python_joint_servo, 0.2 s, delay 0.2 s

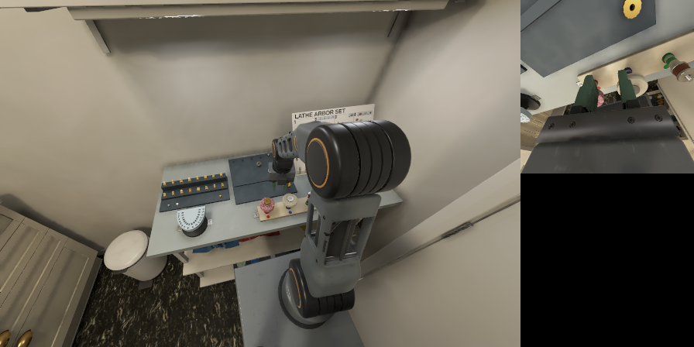R joints 5 10 123 0 47 9, 419 -33 110, 0 0 -100, -25 -97 0, 34. Torso joints 488. Base. Camera 16 148 664, 65 -16 -75, -24 -97 0
arm.servo_j([0.092, 0.180, 2.150, -0.001, 0.815, 0.162])
arm.gripper.move(0.034)
torso.move(0.488)
base.move(0.000, 0.000, 0.000)

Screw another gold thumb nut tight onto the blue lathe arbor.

arm.servo_j([0.212, 0.413, 1.977, -0.008, 0.754, -0.241])
